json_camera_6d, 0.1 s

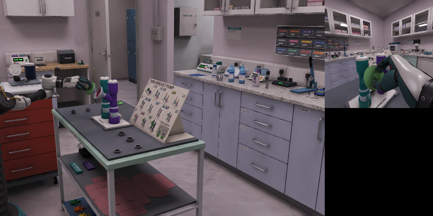R -448 -126 1938, 71 42 57, 71 -40 -58, 32, tips 15 23 125, 24 70 126, 7 71 126, -10 40 66, -21 39 59. Base. Camera 613, 0 -97 -26
{"arm": {"position": [-0.448, -0.126, 1.938], "rotation": [0.015, -0.814, 0.581, 0.705, -0.404, -0.583], "gripper": 0.032, "thumb": [0.015, 0.023, 0.125], "index": [0.024, 0.070, 0.126], "middle": [0.007, 0.071, 0.126], "ring": [-0.010, 0.040, 0.066], "little": [-0.021, 0.039, 0.059]}, "base": [0.000, 0.000, 0.000]}

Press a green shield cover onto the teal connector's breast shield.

{"arm": {"position": [-0.447, -0.123, 1.940], "rotation": [0.016, -0.814, 0.581, 0.705, -0.403, -0.584], "gripper": 0.022, "thumb": [0.015, 0.029, 0.125], "index": [0.024, 0.064, 0.126], "middle": [0.007, 0.065, 0.126], "ring": [-0.010, 0.040, 0.066], "little": [-0.021, 0.039, 0.059]}, "base": [0.000, 0.000, 0.000]}
